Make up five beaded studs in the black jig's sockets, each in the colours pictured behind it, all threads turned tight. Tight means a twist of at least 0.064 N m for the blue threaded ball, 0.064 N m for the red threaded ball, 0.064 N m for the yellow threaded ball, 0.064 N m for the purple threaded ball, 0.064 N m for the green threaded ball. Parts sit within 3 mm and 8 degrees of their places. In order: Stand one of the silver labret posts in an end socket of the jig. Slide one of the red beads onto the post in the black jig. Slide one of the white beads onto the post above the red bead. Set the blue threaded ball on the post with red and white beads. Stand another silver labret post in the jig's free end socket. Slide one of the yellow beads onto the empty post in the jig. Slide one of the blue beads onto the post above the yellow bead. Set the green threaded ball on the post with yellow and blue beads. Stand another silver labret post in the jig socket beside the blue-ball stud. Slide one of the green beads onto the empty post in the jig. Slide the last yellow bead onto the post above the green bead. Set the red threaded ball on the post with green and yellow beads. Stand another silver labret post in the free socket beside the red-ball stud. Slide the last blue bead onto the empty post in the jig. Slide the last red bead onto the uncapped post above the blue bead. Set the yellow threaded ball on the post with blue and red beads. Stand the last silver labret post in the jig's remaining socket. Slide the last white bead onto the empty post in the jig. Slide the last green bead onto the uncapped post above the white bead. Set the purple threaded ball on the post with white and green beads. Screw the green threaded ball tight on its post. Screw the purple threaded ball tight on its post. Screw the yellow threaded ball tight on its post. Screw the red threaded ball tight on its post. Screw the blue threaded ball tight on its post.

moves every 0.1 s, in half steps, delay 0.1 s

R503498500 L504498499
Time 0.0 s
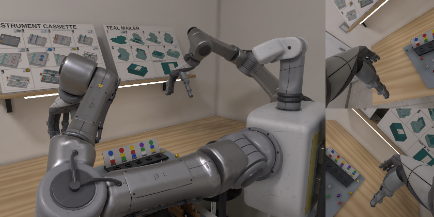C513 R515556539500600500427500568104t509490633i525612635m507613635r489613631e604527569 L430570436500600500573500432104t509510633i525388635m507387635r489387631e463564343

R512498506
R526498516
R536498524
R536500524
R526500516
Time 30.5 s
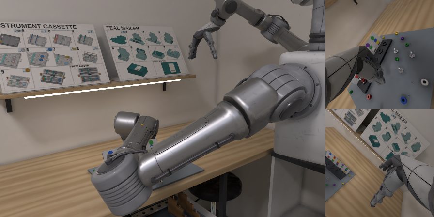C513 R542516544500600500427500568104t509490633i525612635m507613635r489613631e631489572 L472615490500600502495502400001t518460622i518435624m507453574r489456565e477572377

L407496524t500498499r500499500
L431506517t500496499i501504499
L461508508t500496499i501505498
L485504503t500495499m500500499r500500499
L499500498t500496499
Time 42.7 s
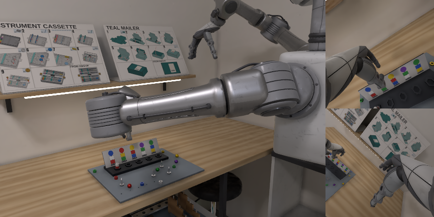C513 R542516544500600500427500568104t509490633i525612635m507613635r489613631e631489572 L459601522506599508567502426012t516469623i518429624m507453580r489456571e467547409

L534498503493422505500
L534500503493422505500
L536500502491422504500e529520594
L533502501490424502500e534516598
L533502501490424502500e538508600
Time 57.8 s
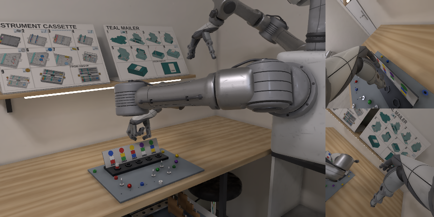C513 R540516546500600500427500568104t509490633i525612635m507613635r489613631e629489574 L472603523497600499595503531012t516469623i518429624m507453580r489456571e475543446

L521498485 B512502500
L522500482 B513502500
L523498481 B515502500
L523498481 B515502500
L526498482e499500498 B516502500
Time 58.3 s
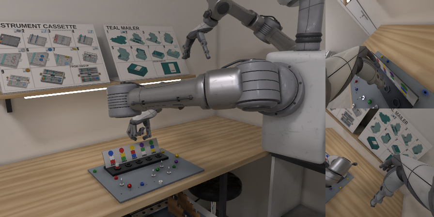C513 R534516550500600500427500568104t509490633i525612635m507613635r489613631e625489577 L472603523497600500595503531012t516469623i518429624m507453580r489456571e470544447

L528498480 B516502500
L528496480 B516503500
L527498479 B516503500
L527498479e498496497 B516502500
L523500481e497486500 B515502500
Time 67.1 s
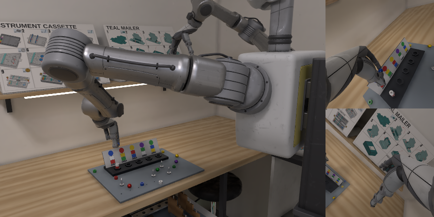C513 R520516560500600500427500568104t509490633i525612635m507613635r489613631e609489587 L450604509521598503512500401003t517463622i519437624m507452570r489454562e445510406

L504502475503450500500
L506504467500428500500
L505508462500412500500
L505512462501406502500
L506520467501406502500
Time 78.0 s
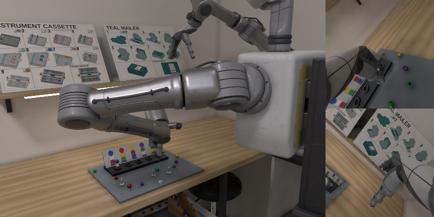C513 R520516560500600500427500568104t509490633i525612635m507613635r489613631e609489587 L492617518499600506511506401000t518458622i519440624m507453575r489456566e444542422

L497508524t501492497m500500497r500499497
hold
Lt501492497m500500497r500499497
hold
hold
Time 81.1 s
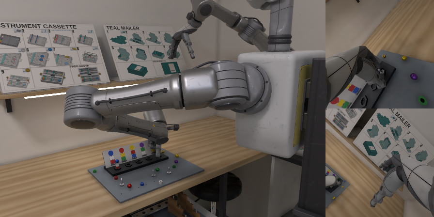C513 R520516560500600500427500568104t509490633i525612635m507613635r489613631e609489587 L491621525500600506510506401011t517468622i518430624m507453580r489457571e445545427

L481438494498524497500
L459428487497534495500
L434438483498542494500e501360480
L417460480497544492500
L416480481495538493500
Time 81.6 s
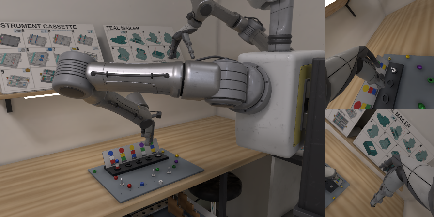C513 R520516560500600500427500568104t509490633i525612635m507613635r489613631e609489587 L481606522505600504481505402011t517468622i518430624m507453580r489457571e443522422

L428488487498526497500
L437490493500520500500e557384602
L441492492500520500500e537442570
L435494487496526498500e507502531
L418504474492536496500e490540517
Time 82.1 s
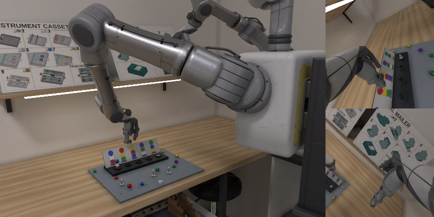C513 R520516560500600500427500568104t509490633i525612635m507613635r489613631e609489587 L463603520509600502458506409011t517468622i518430624m507453580r489457571e453491438

L403508470492540496500e485558520
L398510473492542496500e483576524
L416526481493538497500e481596525
L440550484494530499500e483608529
L468560489496518498500e491596519
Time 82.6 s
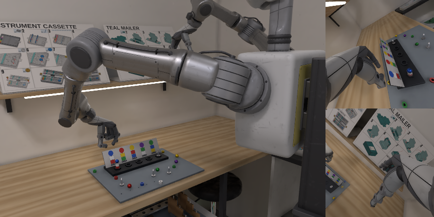C513 R520516560500600500427500568104t509490633i525612635m507613635r489613631e609489587 L439608514511599493430502429011t517468622i518430624m507453580r489457571e449505441

L488550494e492578506
L499530498
L502512499
hold
hold
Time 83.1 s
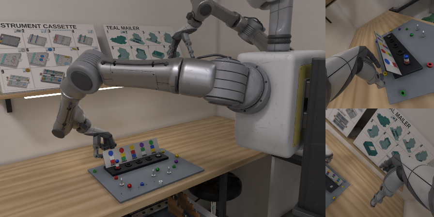C513 R520516560500600500427500568104t509490633i525612635m507613635r489613631e609489587 L436617513511599491426502433011t517468622i518430624m507453580r489457571e447521443

hold
hold
L505502497
L507506493e498516497
L507512493e497524492
L507516495e498528497
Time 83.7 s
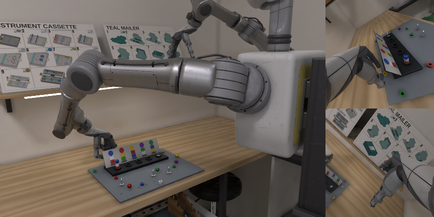C513 R520516560500600500427500568104t509490633i525612635m507613635r489613631e609489587 L436618513511599491426502433011t517468622i518430624m507453580r489456571e447521442

L505524497e498534497
L502526499e498544501
L502526499e500544503
L502518499e503532500
L503512498e501528502
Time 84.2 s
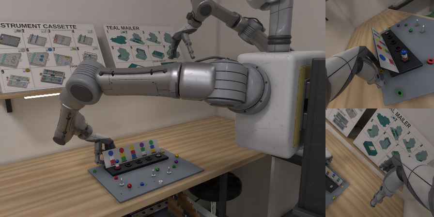C513 R520516560500600500427500568104t509490633i525612635m507613635r489613631e609489587 L437624512511599491426502433011t517468622i518430624m507453580r489457571e446529440

L503506498e503520500
hold
L502500499
hold
hold
Lt500497500i500503500
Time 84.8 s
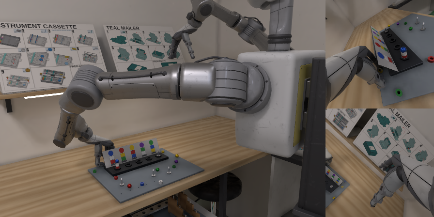C513 R520516560500600500427500568104t509490633i525612635m507613635r489613631e609489588 L437626512511599491426502433010t517468622i518431624m507453580r489456571e446532439

Lt501496500i501505500
hold
Lt501496500i501505500
Lt500496500i500505500
Lt501496500i500505500
Lt500499500i500502500
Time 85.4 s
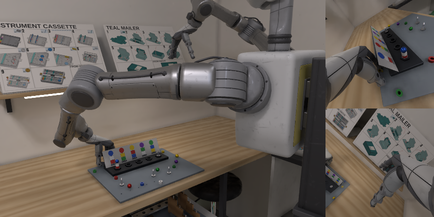C513 R520516560500600500427500568104t509490633i525612635m507613635r489613631e609489588 L437626513511599491426502433003t517463622i519435624m507453580r489457571e446532439

Lt500498499i501503498
Lt500496498i501505497m500500497r500500497
Lt500496499
L502482499t500496499m500500496r500500497
L498452501t500496499m500500497r500500497
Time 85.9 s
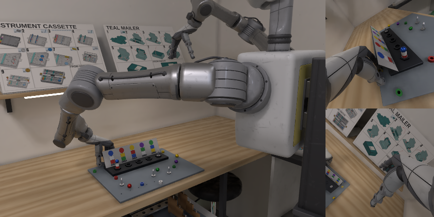C513 R520516560500600500427500568104t509490633i525612635m507613635r489613631e609489588 L437626512511599491426502433001t518462622i519436623m507453578r489456569e446532439

L501422504501496502500t500496499m500500497r500500497
L510404503502490503500t500496499m500500497r500500497
L536410506501478502500t500497500i500503500m500500497r500499497
L573438510499466498500t500497499
L601468515498460497500t500496499i501504499m500499498
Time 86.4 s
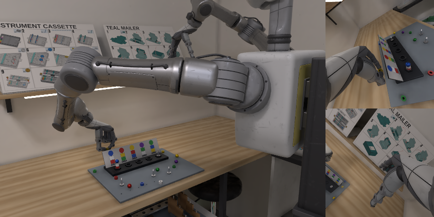C513 R520516560500600500427500568104t509490633i525612635m507613635r489613631e609489587 L441606514510599493434501425001t518462622i519436624m507453572r489456564e445513430

L609486519500456497500t500495498i501505498r500499499
L608494522502456499500t500495499m500499498
L608498522502456499500t500495499
L608500522500456500500t500495499i501505498r500499499
L609500524500456500500
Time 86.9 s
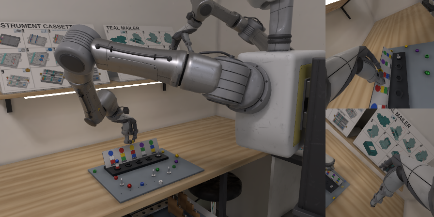C513 R520516560500600500427500568104t509490633i525612635m507613635r489613631e609489588 L466604519513599497465502406001t518462622i519437624m507452570r489455563e447505428

L601512522502458499500
L589530518502460499500
L562542512501470502500
L531544505501486502500
L507534500
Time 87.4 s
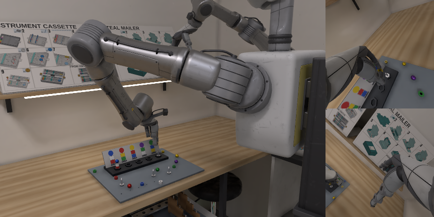C513 R520516560500600500427500568104t509490633i525612635m507613635r489613631e609489587 L491609525514599502501501400001t518462622i519437624m507452570r489454562e450502442

L499516498t500497499i500504499
Lt500497499i500503499m500500502r500501502
Lt500497499
Lt500497499m500501503r500501503
L502500499t500497499
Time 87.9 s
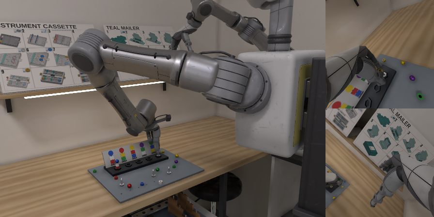C513 R520516560500600500427500568104t509490633i525612635m507613635r489613631e609489587 L491614525514599502502502400001t518462622i519436624m507452571r489455563e449507443

L498502501
L498504501
L500508500
L502512499
L500516497
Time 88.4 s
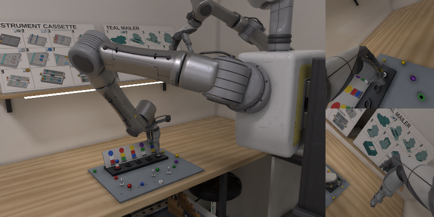C513 R520516560500600500427500568104t509490633i525612635m507613635r489613631e609489588 L491615525514599502502502400001t518462622i519436624m507453573r489455565e449508443

L500520497
L502522499
L502518499
L502510499
L500506497
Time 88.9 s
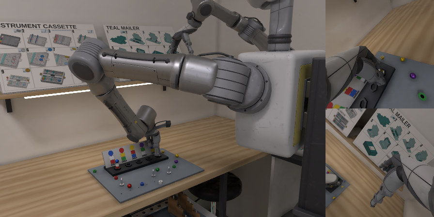C513 R520516560500600500427500568104t509490633i525612635m507613635r489613631e609489588 L491621525514599502502502400001t518462622i519436624m507453573r489455565e448513444

hold
hold
hold
Lt500498499
Lt500499500i500501500
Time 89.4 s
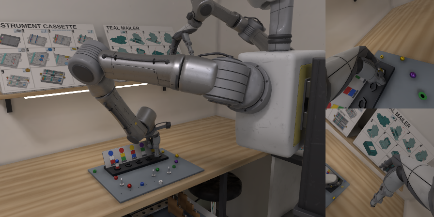C513 R520516560500600500427500568104t509490633i525612635m507613635r489613631e609489588 L491621525514599502502502400001t518462622i519436624m507453573r489455565e448515443

L502498499t500501500i500499500
hold
Lt500501500i500499500
Lt500501500i500499500
Lt499504500i499496500
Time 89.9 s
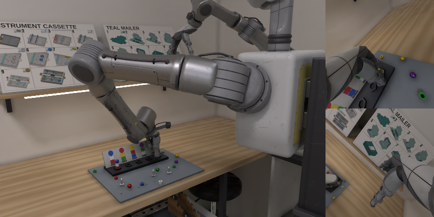C513 R520516560500600500427500568104t509490633i525612635m507613635r489613631e609489588 L491621525514599502502502400003t517463623i519435624m507453573r489455565e448514444

Lt499505500i499494500m500500502r500501502
Lm500500505r500501504
Li500498500m500500506r500501505
hold
Lr500500502
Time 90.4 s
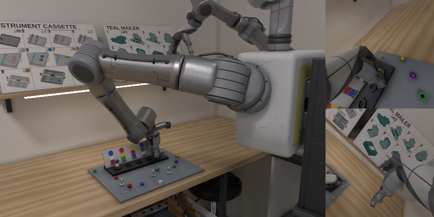C513 R520516560500600500427500568104t509490633i525612635m507613635r489613631e609489588 L491621525514599502502502400011t517468623i518429624m507453577r489456569e448514444

L502492499m499500501r500500502
L502472499500502500500
L501450502500510500500m500500501
L496432512500532497500
L491428529499554496500
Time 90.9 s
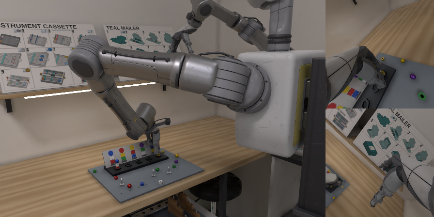C513 R520516560500600500427500568104t509490633i525612635m507613635r489613631e609489588 L491616526514599502499502400011t517468623i518429624m506453580r489456572e449510443

L485446552498564494500
L480466573497564495500
L477488582498564497500
L477504579502560499500
L487534558504550502500
